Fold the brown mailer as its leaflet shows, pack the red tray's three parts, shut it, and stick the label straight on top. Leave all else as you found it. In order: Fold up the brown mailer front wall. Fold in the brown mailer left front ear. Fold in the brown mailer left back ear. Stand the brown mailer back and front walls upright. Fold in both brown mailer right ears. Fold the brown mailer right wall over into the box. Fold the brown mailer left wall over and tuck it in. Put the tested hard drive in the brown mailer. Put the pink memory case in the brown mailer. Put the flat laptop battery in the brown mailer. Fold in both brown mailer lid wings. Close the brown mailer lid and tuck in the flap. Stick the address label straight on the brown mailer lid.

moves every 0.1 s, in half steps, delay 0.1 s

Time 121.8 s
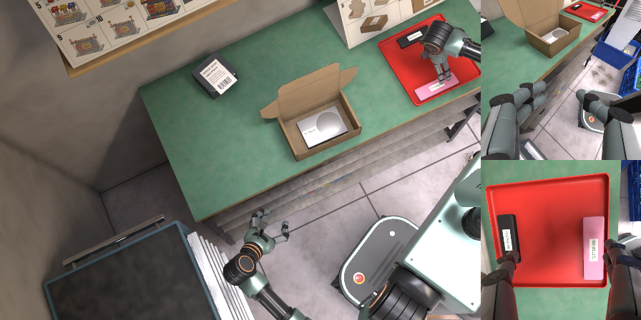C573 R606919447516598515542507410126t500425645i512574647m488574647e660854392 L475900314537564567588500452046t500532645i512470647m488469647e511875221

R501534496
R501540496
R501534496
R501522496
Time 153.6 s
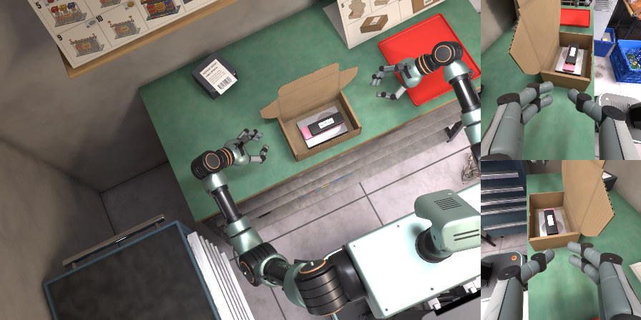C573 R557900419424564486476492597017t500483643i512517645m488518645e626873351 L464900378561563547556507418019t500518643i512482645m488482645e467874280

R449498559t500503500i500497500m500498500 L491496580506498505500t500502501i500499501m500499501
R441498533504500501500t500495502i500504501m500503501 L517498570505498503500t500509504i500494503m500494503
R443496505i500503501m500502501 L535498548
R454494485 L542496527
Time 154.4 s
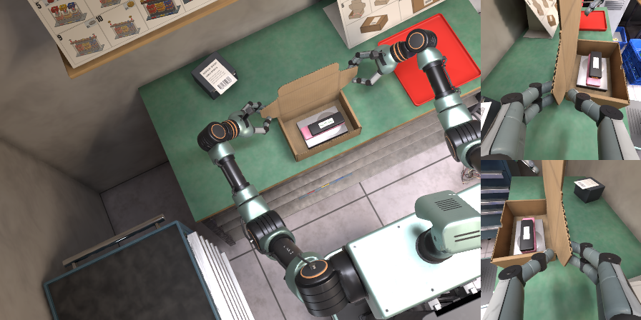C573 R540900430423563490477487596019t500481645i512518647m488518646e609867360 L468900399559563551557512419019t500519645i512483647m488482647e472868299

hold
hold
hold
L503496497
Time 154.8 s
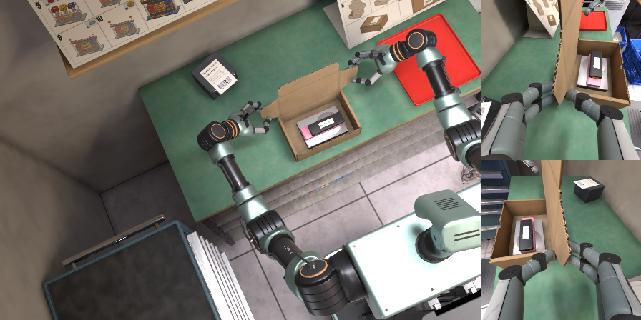C573 R540900430423563490477487596019t500481645i512518647m488518646e609867360 L467900399559563551557512419020t500519645i512482647m488482647e472868299

hold
hold
hold
Rt500504500i500495500m500496500 Lt500495500i500505500m500505500
R499496496 L501498498
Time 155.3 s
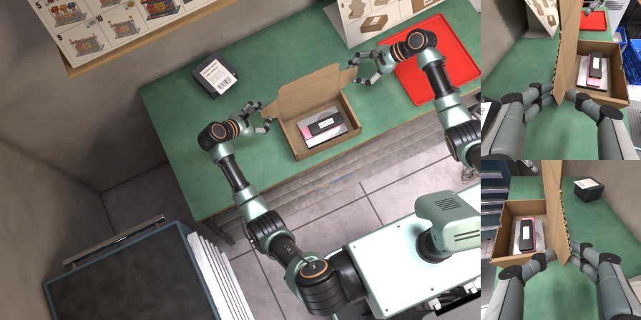C573 R540900430423563490477487596019t500481645i512518647m488518646e609867360 L468900399559563551557512419020t500519645i512482647m488482647e472868299

Rt500504500i500495500m500496500 Lt500495500i500505500m500505500
R497498497t500504500i500495500m500496500 L504500499t500495500i500505500m500505500
Rt500504500i500495500m500496500 Lt500495500i500505500m500505500
R499498496t500504500i500495500m500496500 Lt500495500i500505500m500505500
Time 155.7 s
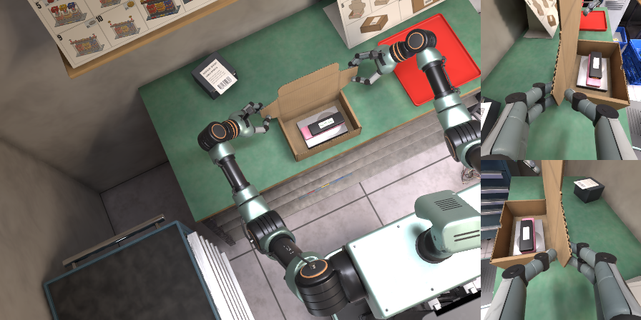C573 R539900430423563490477487596010t500486645i512512647m488514646e609867360 L468900399559563551557512419009t500513645i512488647m488488647e472868299

R499498496t500504500i500495500m500496500 Lt500495500i500506500m500506500
R499498496t500504500i500495500m500496500 L502498499t500495500i500506500m500506500
Rt500504500i500499499m500496500 Lt500491495i500508496m500508496
Rt500499500i500500499m500495500 Lt500481489i500515492m500515492
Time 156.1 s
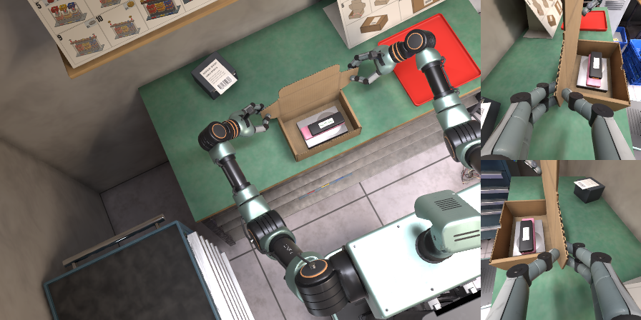C573 R539900430423563490477487596001t500490645i512508647m488509646e609867360 L468900399559563551557512419000t500509646i512492648m488492648e473868299

Rt500505498i500494498m500497499 Lt500474483i500520488m500521488
Rt500515492i500485494m500489494 L501498498m500520489
Rt500525485i500479490m500483490 Lt500474484i500521489m500521489
Rt500527483i500478488m500481489
Rt500526484
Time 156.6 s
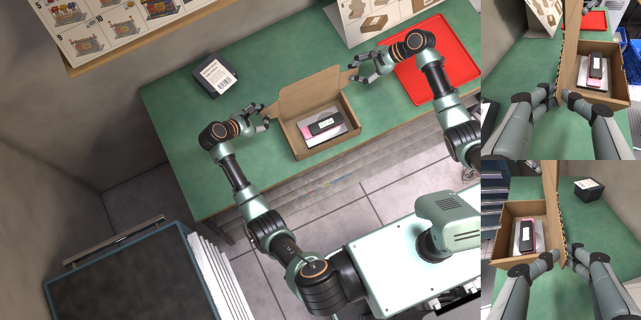C573 R539900430423563490477487596000t500492645i512506647m488507646e609867360 L468900399559563551557512419000t500507644i512493646m488493646e473868300

hold
Rt500525485
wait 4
R501494498
hold
hold
R501496489498514501500 L508498491498486499500
R502496480496530501500 L512498486497470497500
R503496474496538499500 L519498480497464497500
R500496473496536501500 L519498482499464496500
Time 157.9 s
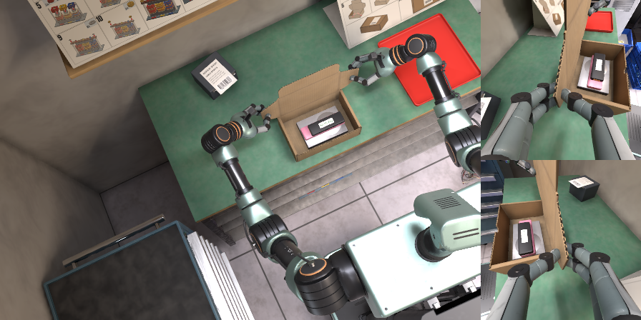C573 R539900429422563497487489599000t500493644i512506646m488507646e611872355 L469900398554563556565510425000t500507644i512493646m488493646e475872295

R498496473494536502500 L520498483498464494500
R496498474492538502500 L521500485496464495500
R495496476494538502500 L521500487496464495500
R492498475494538502500 L522500489498462494500
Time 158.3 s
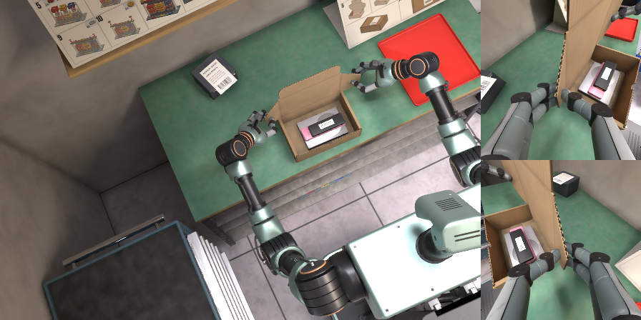C573 R540900425424563516514492599000t500493644i512506646m488508646e614879343 L471900395539564567583508444000t500507644i512493646m488493647e481879285

R492498473495536506500 L524500489501464491500
R491500471494536508500 L528502487503466489500
R489500470495536510500 L528504487503466489500
R487500471493534512500 L528504489505466488500
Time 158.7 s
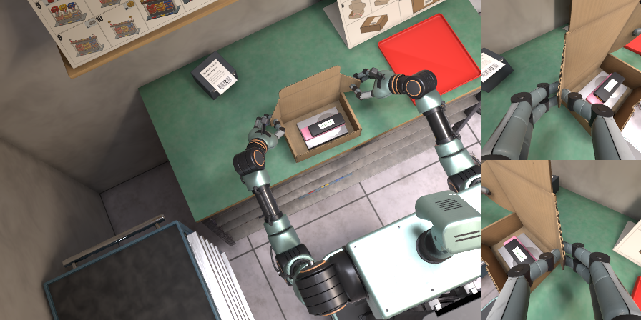C573 R539900420429562533540496592000t500493644i512506646m488507646e612884330 L475900392524562575595503468000t500507644i512493646m488493646e492884278

R486502473493532517500 L529506491507468483500
R486504473492530521500 L529508491510472478500
R484506474492526523500 L527510494514476477500
R484508474494522527500 L527512494518480476500
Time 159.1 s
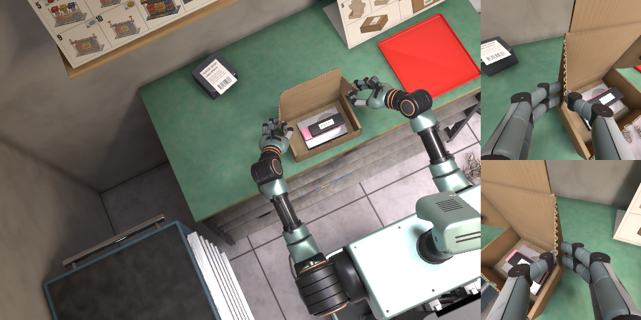C573 R538901416432556547560506579000t500493645i512506646m488507645e608887317 L480901391512556582599493490000t500507645i512493646m488493646e504886272

R484512474499518532500 L527516494523484478500
R484514476508514533500 L527518494528488483500
R488520474518508530500 L524522491533492492500
R493522477522504525500 L520526490534494500500
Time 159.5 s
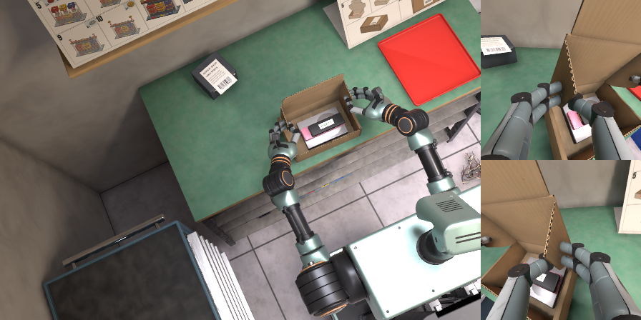C573 R535903411429541557569520570000t500491646i512506646m488507645e606887304 L485903389508541591598480501000t500509646i512494646m488493646e513887264

R496524478523502520500 L515526489530498503500
R496524480524500518500 L514526490529502506500
R497526482525496513500 L512526490528504508500
R498526486522494512500t500527483i500478489m500481492 L510528493524506509500
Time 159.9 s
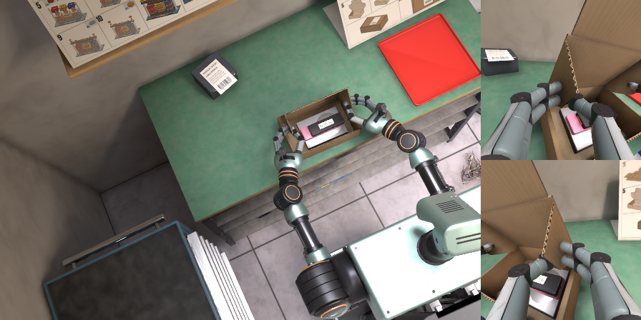C573 R535906407428520566569516570000t500491646i512507646m488508645e608886296 L487907386502520598599484501000t500509646i512493646m488493646e518887257

R498528488522492510500 L508528493522506510500
R498532488525490507500 L508530493522508512500
R499536490527490506500 L506534494523510514500
R501534491526490504500 L502534493521510514500
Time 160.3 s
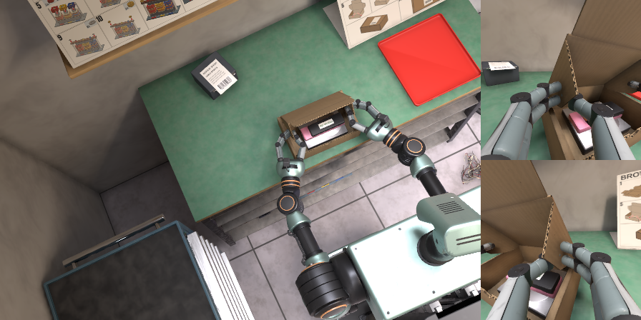C573 R537911405426504567568507573000t500491646i512507646m488508645e611887296 L488911384502504600600494498000t500509646i512493646m488493646e516887256

R501524496 L501522498511508509500
R498512499504494501500 L502510501
Lt500472482i500520490m500520490
hold
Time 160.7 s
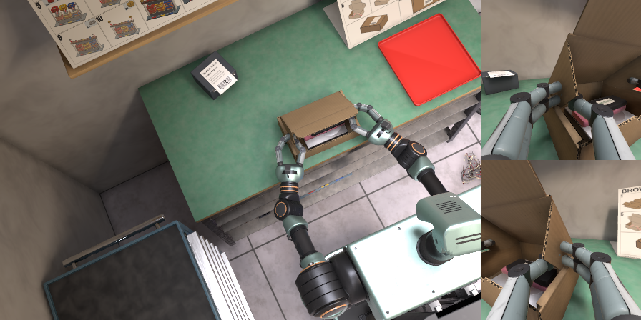C573 R538914404425494566566499575000t500491646i512507646m488508645e612887299 L487915383505494600600501495000t500509646i512493646m488493646e513887257

Rt500519490i500486494m500488495
R495506497t500505498i500496499m500497499
R497506497t500499500i500501500m500501500
R497506497t500498500i500502500m500502500
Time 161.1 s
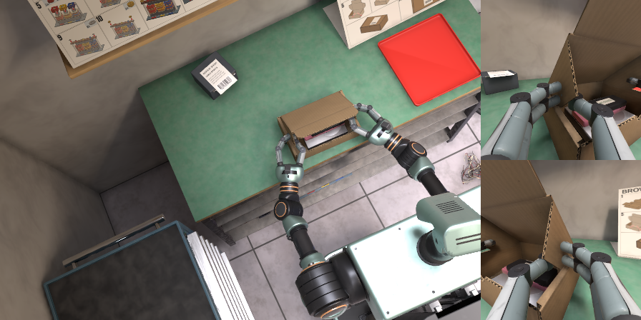C573 R538914404424493565565499576000t500490646i512507646m488508645e612887300 L487915383505494600600501495000t500509646i512493646m488493646e513887257

R504504484t500497499i500503500m500504500
R525496451t500495499i500506500m500505500
R544488432495496497500t500486499i500515499m500515500
R548480452488486493500t500480500i500523499m500525500 Li500519491
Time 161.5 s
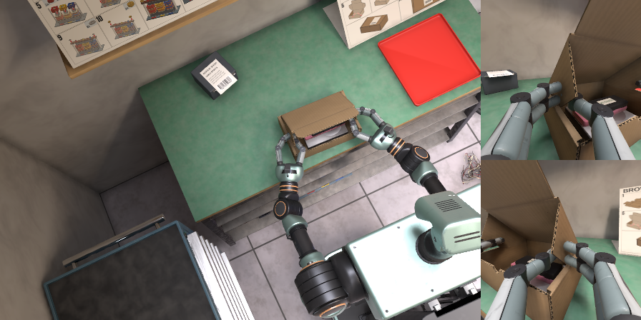C573 R540915398424495564564499577010t500486645i512513647m488513646e614887295 L487915383506494600600501494000t500508646i512494646m488493646e513887257

R540474488480476489500t500483500i500519500m500519501
R536472510477472486500i500511500m500510500
R533466519474470485500m500502500
R528460525473470485500
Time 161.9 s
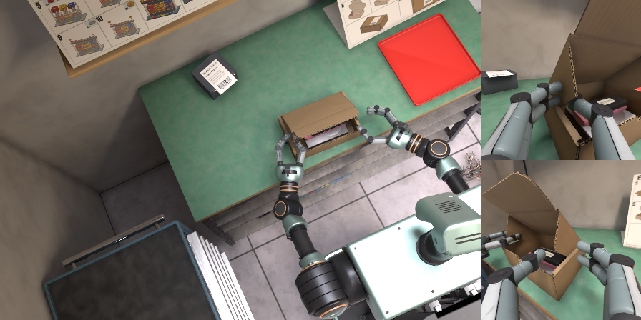C573 R549909395414510550551506586049t500467645i512533646m488533646e629885293 L488915383506494600600501494000t500508646i512494646m488493646e512887257

R519454528469466482500t500499500
R504444528468460476500
R490436530467456473500
R483430532466456471500 Lt500471481i500518491
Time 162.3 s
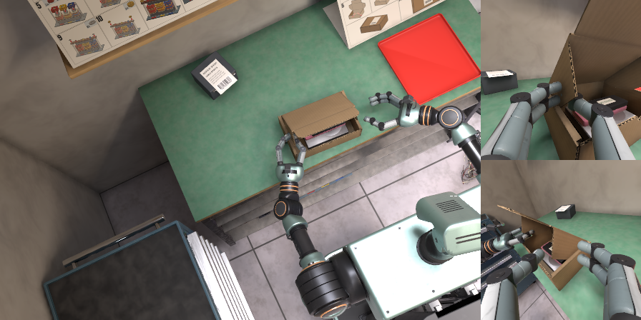C573 R551899400408532521528520594050t500466645i512533646m488533646e641883313 L488915383506494600600501494000t500508646i512494646m488493646e512887257

R473434527468458472500
R453444516473458473500
R429460501477460473500
R407480484482466476500
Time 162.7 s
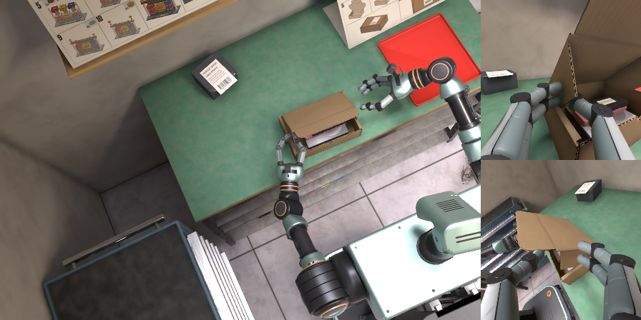C573 R544888404415550485505537593050t500466645i512533646m488533646e627879340 L488915383506494600600501494000t500508646i512494646m488493646e513887257

R416496471496470480500
R458508465517474487500
R495518468531476493500
R506520477536474493500
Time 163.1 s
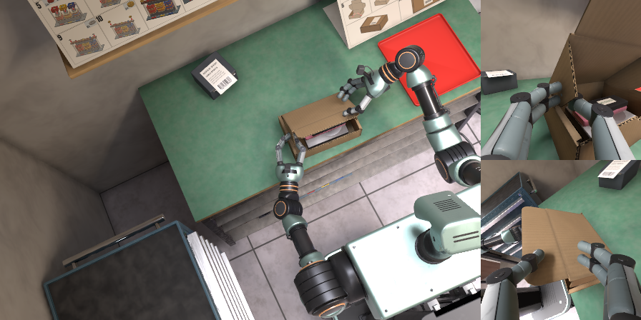C573 R531888399427561470491534593050t500466645i512533646m488533646e604876347 L488915383506494600600501494000t500509646i512494645m488493646e513887257

R500522485535474491500
R495526491535472491500
R493532496533470492500 Li500517493m500519491
R490534503534470494500t500502500
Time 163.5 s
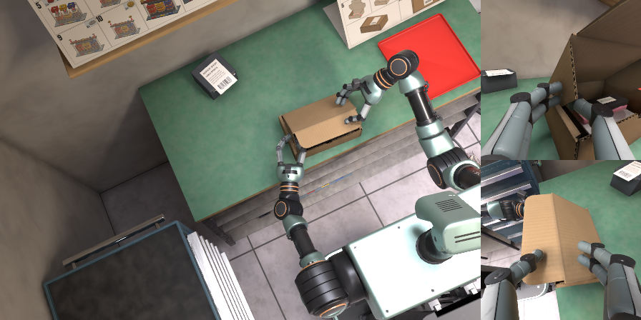C573 R530892396436572473473512595052t500464645i512533646m488533646e599877344 L488916383506495600600501494000t500509646i512494645m488493646e513887257

R486534510534470494500t500503500
R483536520534468494500t500505500
R484530522527474494500
R491518513515486495500t500506500
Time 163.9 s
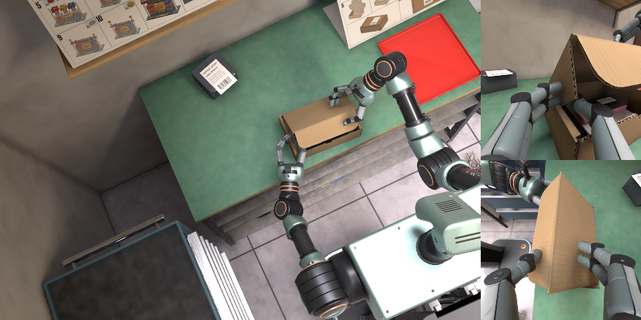C573 R527899399445580476452493588054t500462646i512533646m488533646e592875343 L488916383506495600600501494000t500509646i512494646m488493646e513887257

Rt500507500
hold
Rt500506499
R501502502502502501500t500506499
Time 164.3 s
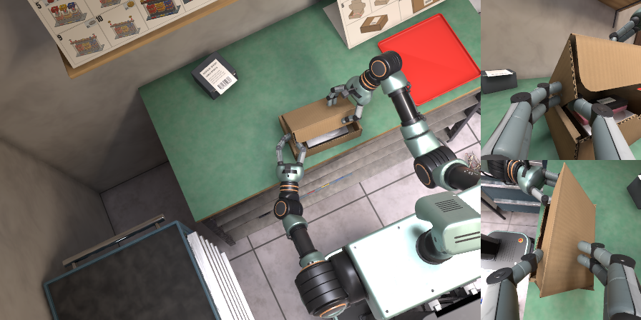C573 R526900400448582477449491585051t500465646i512533646m488533646e589874344 L488916383506495600600501494000t500508646i512494646m488493646e513887257

Rt500504499i500498500m500498500 Lt500474484i500514494m500516493
Rt500505499 Lt500489495i500506498m500507498
Rt500511498i500492499m500493499 L503498495t500501500i500499500m500499500
Rt500518496i500488498m500488498 Lt500502500i500498500m500498500
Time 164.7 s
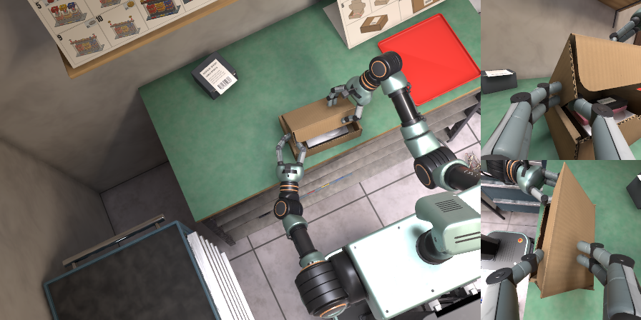C573 R526900400448582477449491586048t500466645i512532646m488532646e589874343 L488916383506495600600501494000t500509646i512494646m488492646e513887257

Rt500518496i500489498m500489498 L504500493t500503500i500497500m500497500
Rt500497501i500504501m500502501 L512500463t500503499i500497499m500497499
R500504500502500501500t500493502m500503501 L520498427t500508499i500491500m500491500
R504514493513500509500t500492502 L504490411m500493500
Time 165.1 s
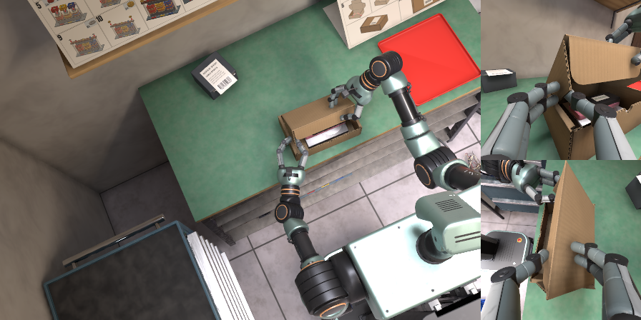C573 R526900400447582478449490585038t500472645i512525645m488529646e589874343 L490916378507495600600501493007t500513646i512490646m488489646e513887254

R509526481527500519500t500496501m500502501 L476482415
R511538474532500524500m500501501 L451478423502500499500
R511542476537500524500t500503499i500499500m500499500 L437476431
R509542481537498524500t500508498i500496499m500495499 L454484458
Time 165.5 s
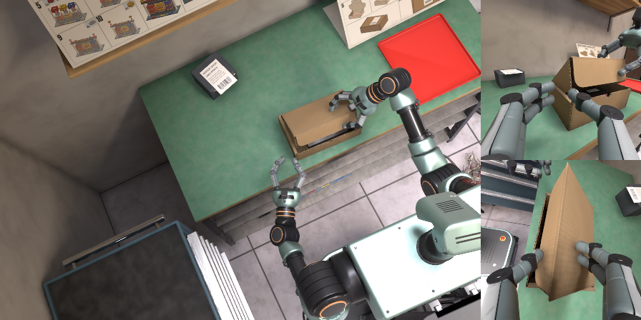C573 R528905396438578492451469581050t500464646i512530646m488532647e594880333 L484912361507495600600501493020t500519645i512482646m488483646e511884237

R507544483537498524500t500512497i500493499m500491498 L478492484
R505532490524498518500t500513497i500492498m500489497
R505514496511500507500t500510498i500495499m500491498
R502504499t500505499i500498500m500492499
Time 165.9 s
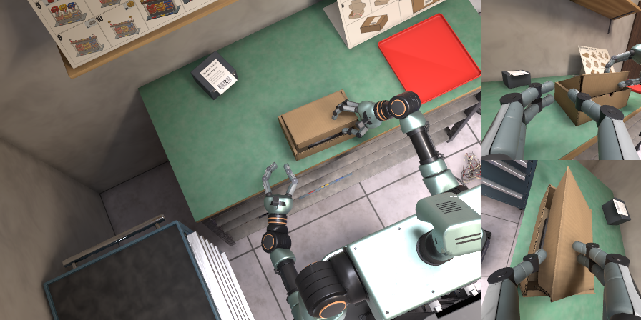C573 R529912394428569507455446571041t500470645i512525645m488532646e602885319 L479910357507494600600501493020t500519645i512482646m488482646e504883232

Rt500501500i500500501m500495500
Rt500500501i500502501m500496500
Rt500499500m500497500
Ri500502500
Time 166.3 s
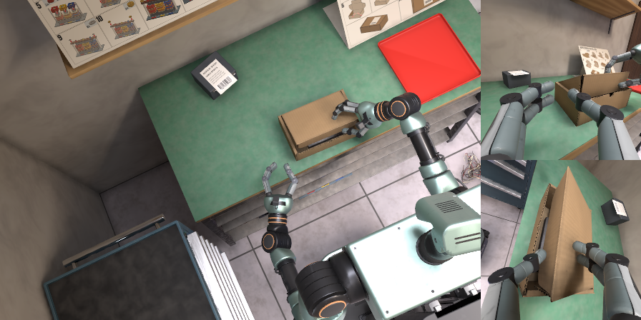C573 R529912394428569507455446571043t500469645i512526646m488532646e602886318 L479911357507494600600501493020t500519645i512482646m488482646e504883232

Ri500502500m500497500 L502500499
Rt500501500
Rt500503500i500499500m500495499
Rt500505500i500498500m500493499
hold
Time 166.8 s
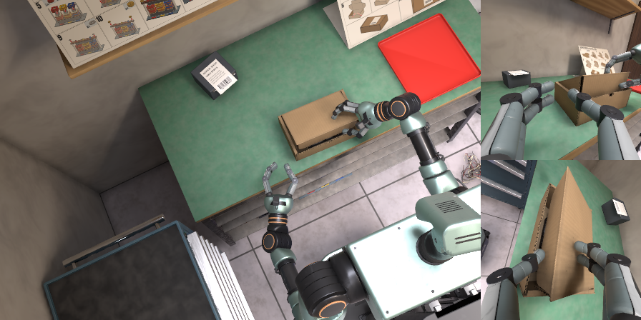C573 R529912394428569507455446571046t500467645i512528646m488532646e602886318 L479911357507494600600501493020t500519645i512482646m488482646e505883232

R500504500t500503500m500496500 L490492507500500508500
R500508500t500500499i500501500m500499500 L459478529498502528500
R499510498494502500500t500498500i500503500m500501500 L432464550499504544500
R499508498484504496500t500497500i500504500m500503500 L419458558498504549500
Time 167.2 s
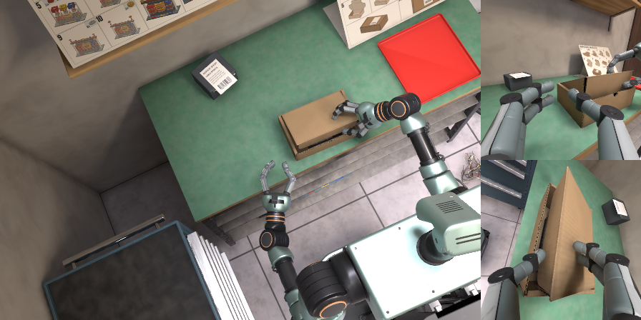C573 R529912394428569507455446571044t500468645i512526646m488532646e602886318 L476909360508495600599509493020t500519645i512482646m488482646e501883234

R500504500475508493500t500497500i500505500m500503500 L421460555496502549500
R500504500470508490500t500494500i500510500m500505500 L421458555497500551500
R499504498467508489500t500494500m500504500 L423458555497498553500
R499506498467508489500t500495500 L423458555499496551500
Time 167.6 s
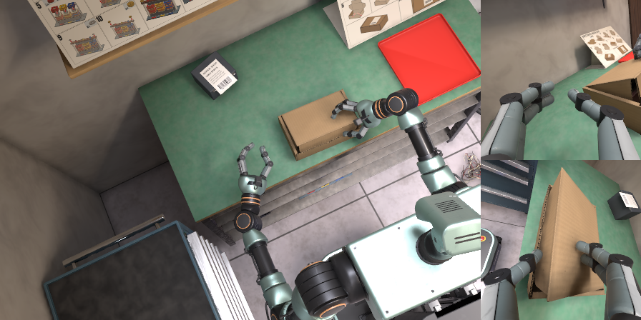C573 R529913394431572500456459580057t500462645i512532646m488540646e600885322 L459901372511500599589544490020t500519645i512482646m488482646e485883243

R501506498467508489500t500499500 L423456557499496551500
R503506497467510489500t500501500 L425458554497496551500
R503504497467510489500m500497501 L425458554497494551500
R503504497467508489500m500496501 L425456554497492551500
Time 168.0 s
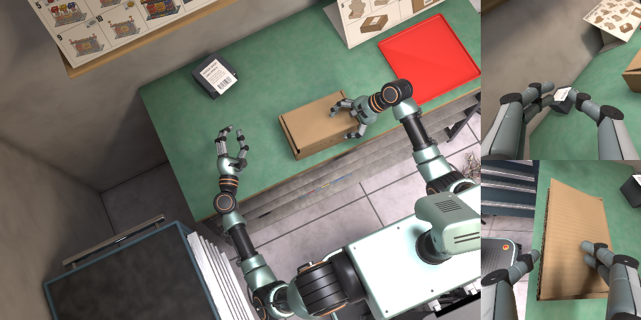C573 R528914393436576487459480589065t500459645i512538646m488543646e598882329 L442892384508505600567573491020t500519645i512482646m488482646e474880255

R504506499472506490500 L427456556496492549500
R506510498m500493500 L426458554496490547500
R505512496 L425458554498490547500
R505514494498502499500m500493499 L426458554498490547500
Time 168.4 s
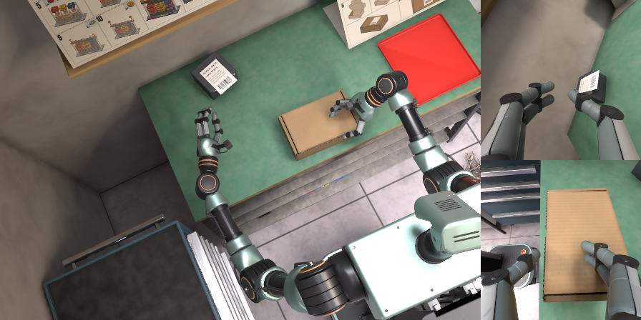C573 R528914393440577476462499592064t500459645i512538646m488544647e596880335 L425884396499509600537593492020t500519645i512482646m488482646e466876269

R501498498496502501500m500493500 L439462546496490541500
R490456509495500506500 L468480524496492522500
R475420522493500512500m500497500
R464412532487498521500m500501500
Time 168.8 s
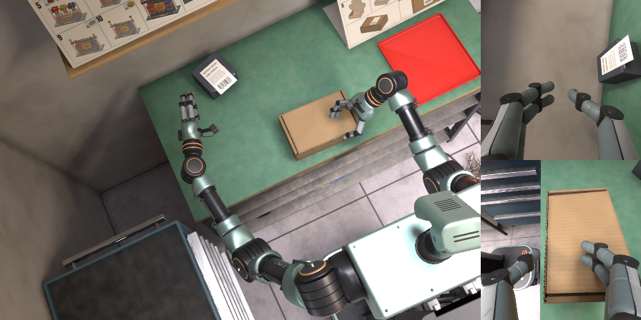C573 R527912393439575475462500593061t500459645i512538646m488537647e596880336 L412877406491509599511599492020t500519645i512482646m488482646e462871281

R455418539483496528500m500502500 L503496497500500500500
R451418544484496530500
R451418544484498530500m500502500
R450418542486498529500
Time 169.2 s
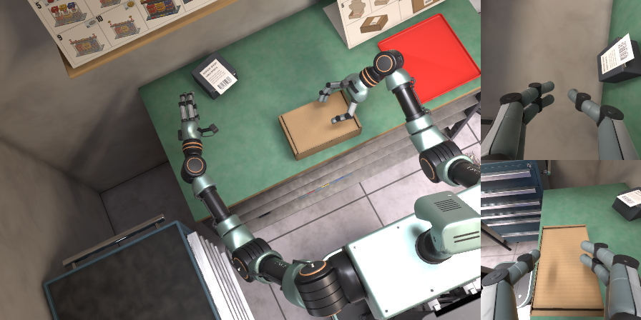C573 R517894401428561467460502592061t500460645i512538646m488538647e593872349 L412877405491510599511599491020t500519645i512482646m488482646e463871281

R450418540486498529500
R450418540486498529500
R460432533489498524500
R479460519494498514500
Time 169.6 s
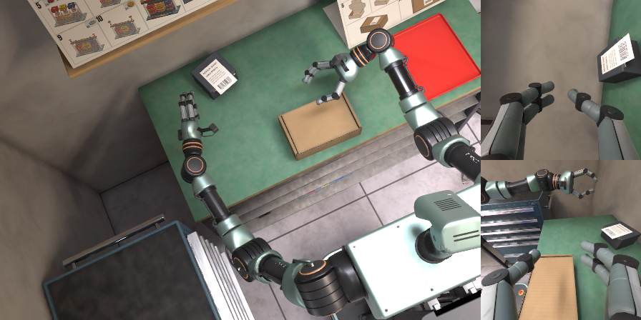C573 R506877410418541460457503590062t500460645i512538646m488539647e588859362 L412877405491510599511599491020t500519645i512482646m488482646e463871281

hold
hold
R503498497
hold
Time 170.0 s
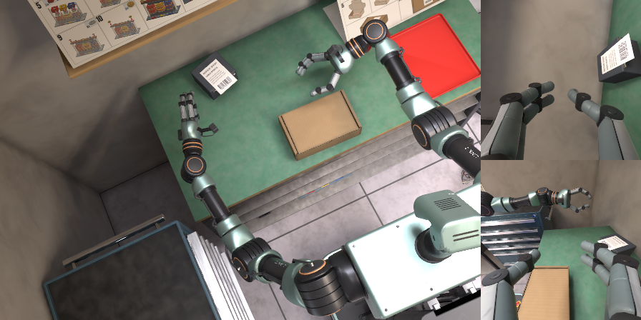C573 R503872413416534458456503590062t500460645i512538646m488539647e586854365 L412877405491510599511599491020t500519645i512482646m488482646e463871281

hold
hold
hold
R503500497
hold
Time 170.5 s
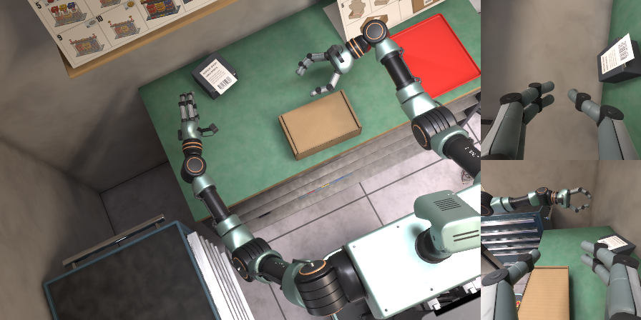C573 R503872413416534458456503590062t500460645i512538646m488539647e586854365 L412877405491510599511599491020t500519645i512482646m488482646e463871281

hold
hold
B499500497
B496501484
B491502466
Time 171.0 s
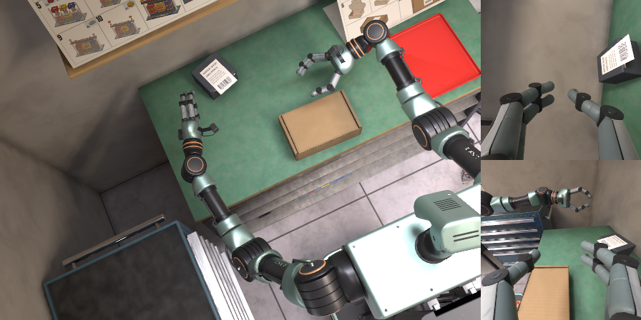C573 R504872413416534458457503590062t500460645i512538646m488539647e587854365 L413877406491510599511599491020t500519645i512482646m488482646e463871281

B486503451
B485503448
B487502453
L501496498 B492501469
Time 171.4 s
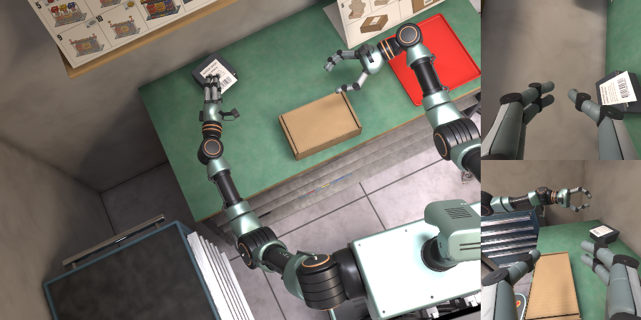C573 R526872415411534471470503595062t500460645i512538646m488539647e600855357 L435877420505510599510599490020t500519645i512482646m488482646e466871289

hold
hold
hold
hold
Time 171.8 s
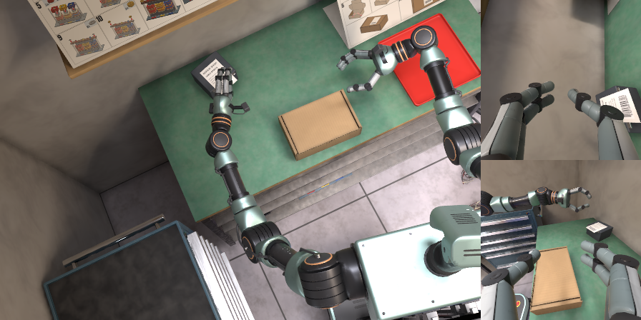C573 R531872416410534474473503596062t500460645i512538646m488539647e605854353 L441877424509510599510599489020t500519645i512482646m488482646e468871293

hold
hold
hold
L502498499
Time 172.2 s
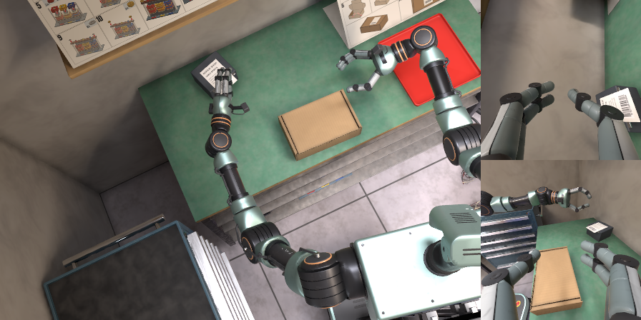C573 R532872415410534474473503596062t500460645i512538646m488539647e605854353 L441877424509510599509599490020t500519645i512482646m488482646e468871292

hold
hold
hold
R503502495 L503502497
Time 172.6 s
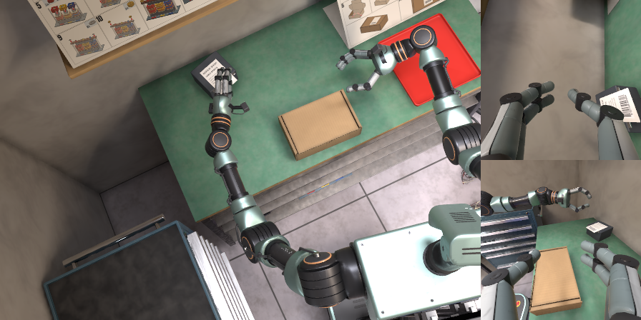C573 R531872415410534474473503596062t500460645i512538646m488539647e605854353 L441877424509510599510599490020t500519645i512482646m488482646e468871293

R503514497e499512504 L503514497e502516506
R501530498e499528504 L501528498e501532504
R502542499e499538504 L501542498e502542506
R501550498e499538504 L502550499e502542506
